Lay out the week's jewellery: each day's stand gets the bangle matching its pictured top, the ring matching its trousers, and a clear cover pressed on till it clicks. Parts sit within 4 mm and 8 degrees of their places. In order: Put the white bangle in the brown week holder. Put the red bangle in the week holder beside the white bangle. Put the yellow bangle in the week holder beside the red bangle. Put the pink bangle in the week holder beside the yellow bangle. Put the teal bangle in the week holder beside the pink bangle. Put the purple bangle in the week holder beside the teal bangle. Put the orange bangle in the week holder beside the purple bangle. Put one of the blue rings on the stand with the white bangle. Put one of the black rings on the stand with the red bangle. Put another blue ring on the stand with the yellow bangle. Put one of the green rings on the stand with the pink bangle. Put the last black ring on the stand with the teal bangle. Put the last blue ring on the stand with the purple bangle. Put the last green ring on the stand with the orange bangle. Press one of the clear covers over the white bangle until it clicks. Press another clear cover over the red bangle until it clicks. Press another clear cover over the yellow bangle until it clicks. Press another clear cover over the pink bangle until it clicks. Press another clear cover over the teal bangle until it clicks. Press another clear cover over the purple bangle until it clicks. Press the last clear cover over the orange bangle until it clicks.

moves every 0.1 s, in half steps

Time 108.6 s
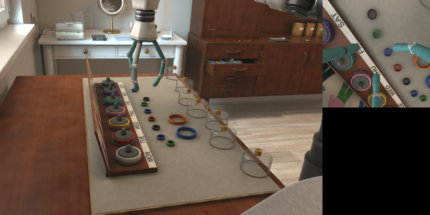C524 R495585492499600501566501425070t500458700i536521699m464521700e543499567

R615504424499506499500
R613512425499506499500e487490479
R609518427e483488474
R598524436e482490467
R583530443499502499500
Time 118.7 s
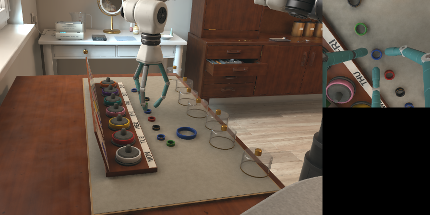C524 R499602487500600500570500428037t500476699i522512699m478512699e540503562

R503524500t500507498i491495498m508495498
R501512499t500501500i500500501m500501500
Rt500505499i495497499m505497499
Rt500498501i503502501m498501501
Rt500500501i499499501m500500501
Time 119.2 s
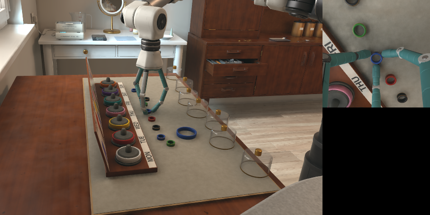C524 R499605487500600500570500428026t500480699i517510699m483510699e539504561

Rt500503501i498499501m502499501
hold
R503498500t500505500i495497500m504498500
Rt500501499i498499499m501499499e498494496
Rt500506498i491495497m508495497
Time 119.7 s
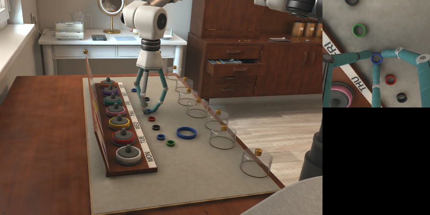C524 R499605487500600500570500428021t500484699i515509700m484509699e539503561

Rt500511496i486491494m514492495
Rt500514495i483490493m518490493
R501494499
R501480496t500512496
R502462486t500511497i483492494
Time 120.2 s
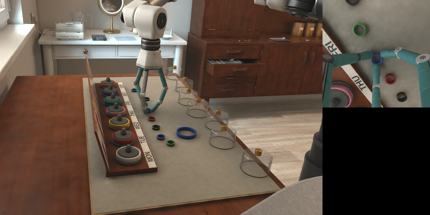C524 R499605487500600500570500428018t500487698i514507699m486509699e539502561

R498450455
R494448421
R490450393
R488456377
R488460372
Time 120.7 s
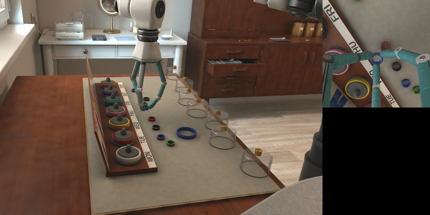C524 R497594469500600500570500428018t500486699i514507699m486509699e534498549

R489462367i482493493
R488464366e473484379
R488466366
R488470366
R488472366
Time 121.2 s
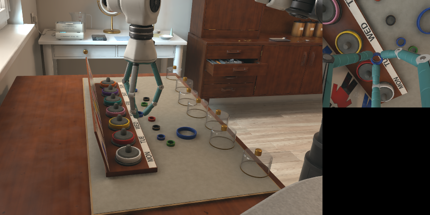C524 R493588441500600501570500428018t500487699i513508699m485508699e528495523

R488476366
R488478369
R491484380
R492490394i483492494m518492494
R493498420
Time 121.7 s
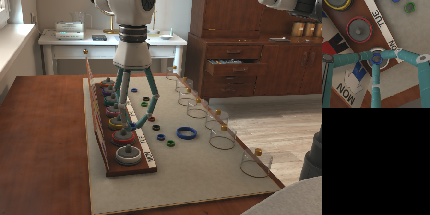C524 R490585416500600501570500428018t500487698i513508699m485509699e529497497

R497504445
R499504469t500510497m519490493
R501502484
hold
hold
hold
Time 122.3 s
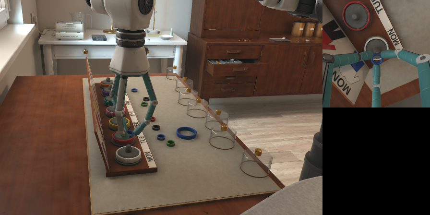C524 R490586411500600500570500428018t500487699i513508699m485509699e531499489

Ri482493494
R504506501
R503520503
R502532504
R502538504
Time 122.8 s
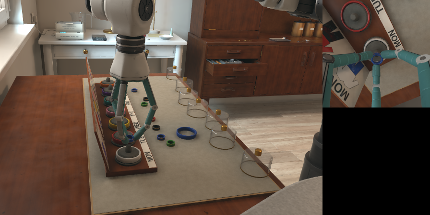C524 R490589411500600500570500428018t500487698i513509699m485509699e530501490

R503536503
R504530501
R503524500
R503516500
Rt500505499i491496497m510495497
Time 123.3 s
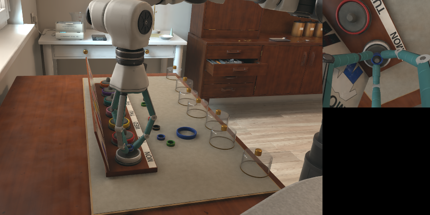C524 R490596411500600500570500428018t500487699i513509699m485509699e530504489

Rt500501500i500500501m500500501
R503500500t500499500i501501500m499500500
Rt500499500i501501500m499501500
Rt500498499i501501499m499501499
Rt500497499i502501499m498501499
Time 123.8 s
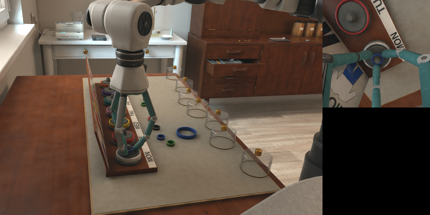C524 R490596411500600500570500428023t500484698i516510699m483510699e530505489

Rt500491500i506503500m494503500
Rt500492501m495502500
Rt500494501m497501500
Ri502500500
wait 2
R507478510
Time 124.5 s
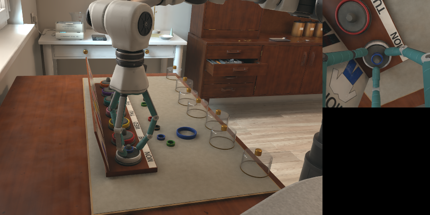C524 R490596411500600500570500428037t500475699i522512699m478512699e530505489

R511460524
R525454559
R536462593e487458605
R545478621
R550488631
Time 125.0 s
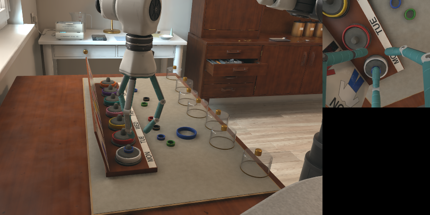C524 R493590422499600500570501428037t500475699i522512699m478512699e528497505

R553500634
R553506634
R550512623
R544516606
R533522579
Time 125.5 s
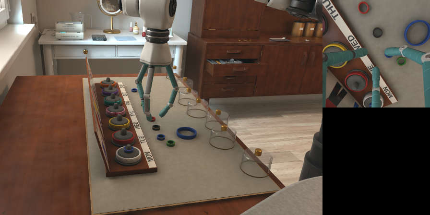C524 R504592451499600499570500428037t500475699i522512699m478512699e530495533

R523524554
R514518529
hold
hold
hold
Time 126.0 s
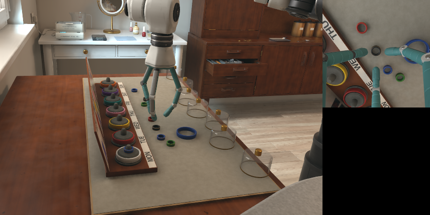C524 R506595458500600500570500428037t500475699i522512699m478512699e531497540

hold
R503516500e498502496
R501534501
R501546501
R500544503t500502500i498499500m502499500
R501534501i497498500m503499500
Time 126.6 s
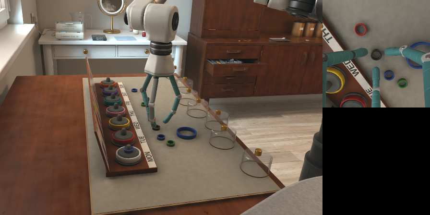C524 R506602458500600500570500428037t500475699i522512699m478512699e531498538

R503524500t500506499i491495498m508495498
R503514500t500499500i499500500m500500501
Rt500505499i494497499m505497499
R503500500t500499501i503502501m498502501
Rt500501501i500500501m501499501
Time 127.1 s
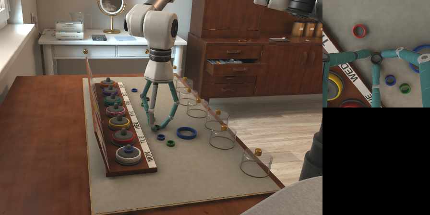C524 R506605458500600500570500428025t500480699i515509699m484509699e530500538

Rt500503501i498498501m503499501
Rt500505500i496498500m504498500
Rt500505500i496498500m505497500
Rt500503498i495497498m505497498
Rt500508497i489493496m512493496
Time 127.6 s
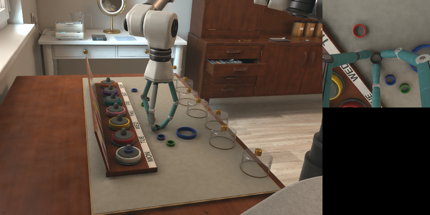C524 R506605458500600500570500428020t500483700i514508700m485509700e530500538

Rt500513495i483490492m518490492
Ri483490493
R503494500
R501480499i484491494
R500464494
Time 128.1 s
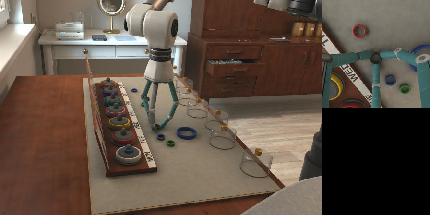C524 R506605458500600500570500428018t500484698i513507699m487508699e530500538

R486446476
R469434457
R451430435
R441434423
R436440416
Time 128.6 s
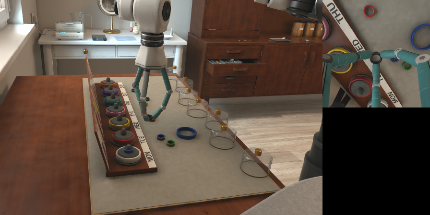C524 R499593449500600500570500428018t500484698i513507699m487508699e529496530

R436448416
R442458421
R448470433
R461486448
R473500464
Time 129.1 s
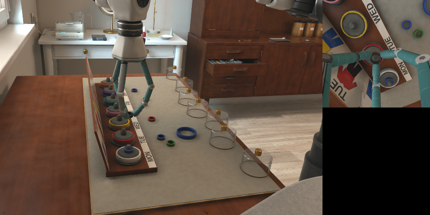C524 R487585434500600500570500428018t500484698i513507699m487508699e528496512

R487504479
hold
hold
hold
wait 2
R503512500e500504494
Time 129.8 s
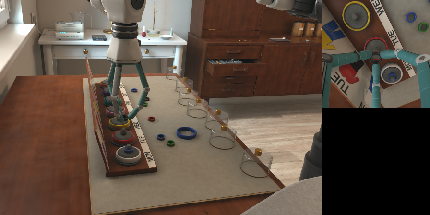C524 R485586432500600500570500428018t500484698i513507699m487508699e528497509

R503526500i484490493
R503538500
R503540500
R503534500
R503526500
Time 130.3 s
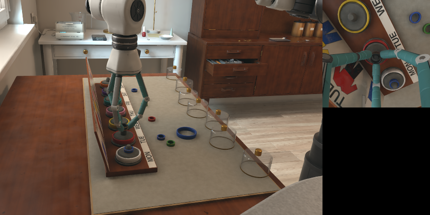C524 R485593432500600500570500428018t500484698i513507699m487508699e527500508

R503518500
R503512500t500509497i488493495m513493495
R503508500t500503500i496497499m504498499
Rt500499500i501500500m499500500
Rt500499500i501500500m499500500
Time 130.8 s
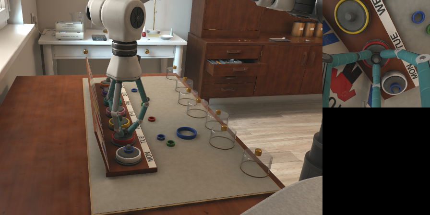C524 R485596432500600500570500428020t500483699i514508699m486509699e527502508

Rt500498500i501501500m499500500
Rt500498500i502501500m498501500
Rt500494500i505503500m494503500
Rt500494500i506504500m494503500
R503496500i505503500
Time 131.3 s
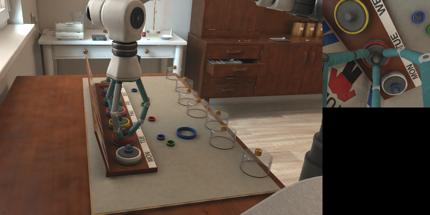C524 R485596432500600500570500428033t500477699i519511699m480511699e527502508

Rm498501500
Rt500499500
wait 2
R506478503500502500500
R514462505500504500500
R542456517500510500500
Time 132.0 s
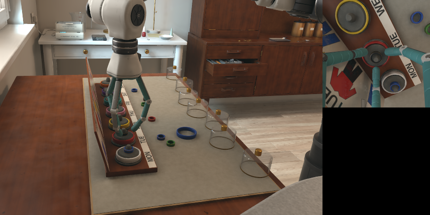C524 R485594432500600500569500428037t500475699i522512699m478512700e527500509

R572464531500514500500
R595480542500518500500
R605494546500520500500
R598508542501520499500
R583518537501516499500
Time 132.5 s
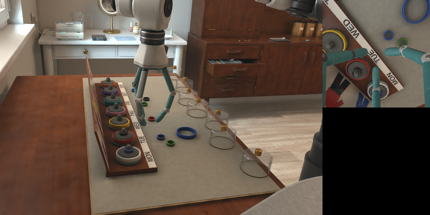C524 R500590439499600500561500421037t500475699i522512699m478512700e528494522

R560524526501510499500
R540524516e502502518
R523516508
hold
hold
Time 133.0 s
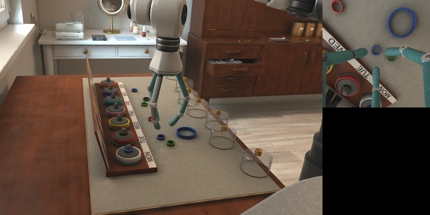C524 R510595443499600500556500417037t500475699i522512699m478512700e529494526

hold
hold
R501518501
R501538501
R501550501
R500546500t500501500i498499500m503499500
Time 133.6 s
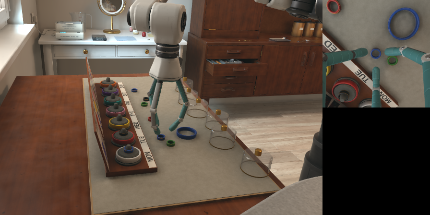C524 R510599443500600500556500417037t500475699i522512699m478512700e528497525

R501534501i497498499m503498499
R501524501t500506499i492495498m509495498
Rt500502500i499499500m501499500
Rt500503499i496498499m505497499
Rt500499501i503502501m497502501
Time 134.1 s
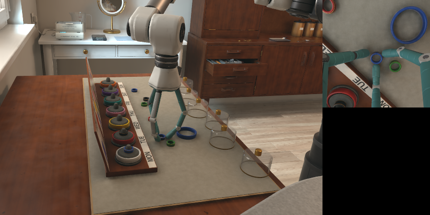C524 R510605444500600500556500417025t500479698i516509698m485509698e528499524

Rt500500501i500500501m500500501
R501498499t500502501i498499501m502499501
Rt500504501
Rt500505500i496498500m504498500
Rt500505500i497498500m503498500
Rt500506498i494497498m506496498
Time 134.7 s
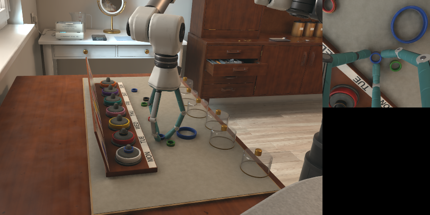C524 R510605444500600500556500417021t500482700i514508699m486508700e528499524

Rt500510496i488493495m513492495
Rt500513495i483490493m518489492
R504496501
R501478501m517490493
R492456503500498500500
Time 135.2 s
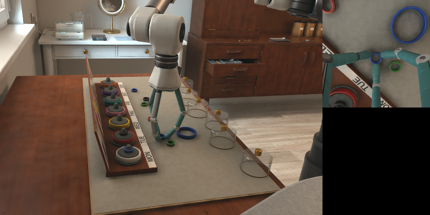C524 R510605444500600500556500417018t500484699i513508699m487508699e528499525

R464434510500492500500
R433422519500486500500
R406420528500482500500
R392424531500480500500
R394438532500480500500
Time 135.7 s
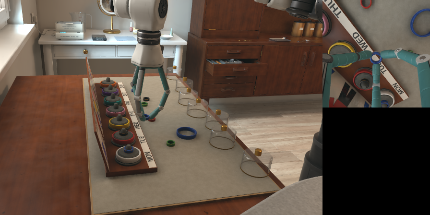C524 R496591448500600500564500423018t500484699i513508699m487508699e529496528

R402454529500484500500
R423476524501488501500
R447492516
R471500508500498503500
hold
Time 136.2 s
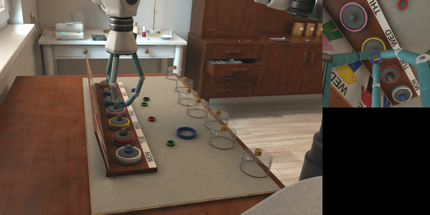C524 R480586452501600500570500428018t500484699i513508699m487508699e528497526

hold
hold
R503498500
hold
R503506500
R503520500e497508492
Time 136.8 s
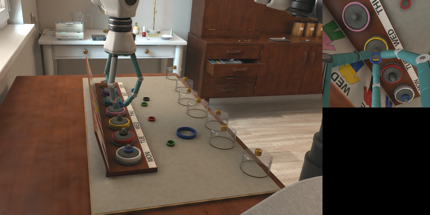C524 R479586452500600500569500428018t500484699i513508699m487508699e528497526

R501534499t500511496i483492493m517491493
R501538499
R501536499
R503532500
R503524500
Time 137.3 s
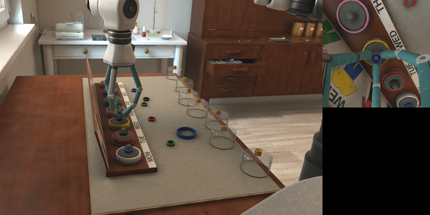C524 R479594452500600500569500428018t500485698i513508699m487508699e528499525

R503516500
R503510500t500505499i492495497m509495497
Rt500499500i500500501m500500501
Ri501500500m499500500
Rt500499500i501501500m499501500
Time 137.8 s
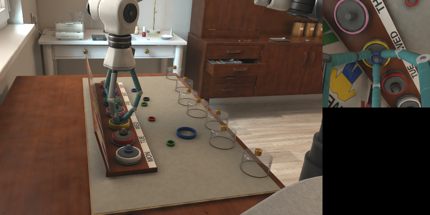C524 R479596452500600500569500428021t500483699i515509699m486509700e528501524

Rt500498500i501501499m498501499
Rt500497500i502501500
R503496500t500494500i506503500m494503500
hold
Rt500496501m495502501
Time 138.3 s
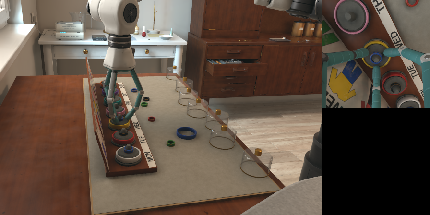C524 R479596452500600500569500428034t500476699i520512699m480512699e528501525

Ri502501500
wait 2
R508478497
R518462492
R546456480
R578464466
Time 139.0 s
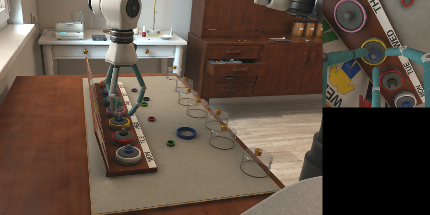C524 R482592451500600500569500428037t500475700i522513699m478512700e528498525

R602476455
R614488451
R617498448e501486484
R616506449e499488475
R606512454
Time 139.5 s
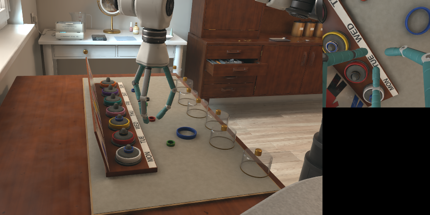C524 R503590441499600500569501428037t500475700i522513699m478512700e529494524

R591518461
R567522472
R545522481
R525516491
hold
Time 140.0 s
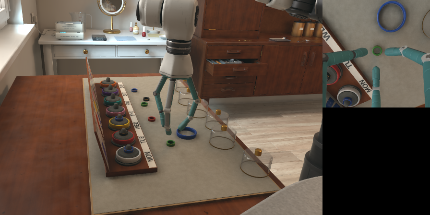C524 R516594436499600500569501428037t500475700i522513699m478512700e528494519

hold
hold
hold
R501518499
R500536500
R500548500
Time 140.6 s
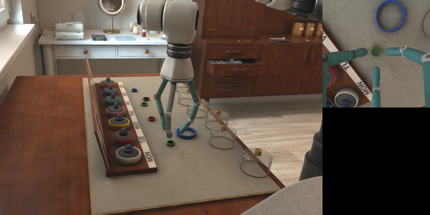C524 R517596435500600500569500428037t500475700i522513699m478512700e528496519

R500546500t500503500i499499501m503499500
R503534500t500503499i497498499m505497498
R503524500t500508498i491495498m510494497
R503512500t500501500i499499500m501499500
Rt500504499i495497499m505497499
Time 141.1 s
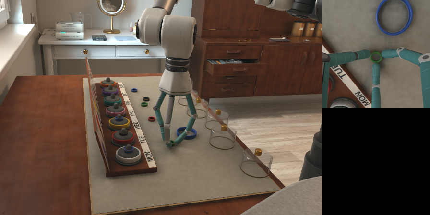C524 R516605435500600500569500428023t500481698i516509698m486508698e527499518

Rt500497501i503502501m495503501
Rt500501501i500500501m500500501
Rt500502501i498499501m502499501
Rt500504501m503498501
Rt500505500i496498500m503498500
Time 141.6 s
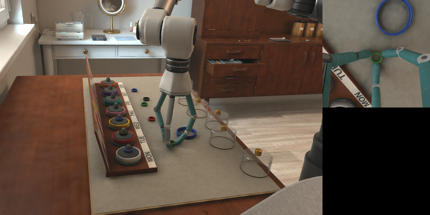C524 R517605436500600500569500428022t500482700i516509700m486508699e527499518

Rt500502499i497498499m503499499
Rt500507497i491494496m510495496
Rt500512495i484490493m516491493
Rt500513495i483490493m516490493
R503494500t500512496
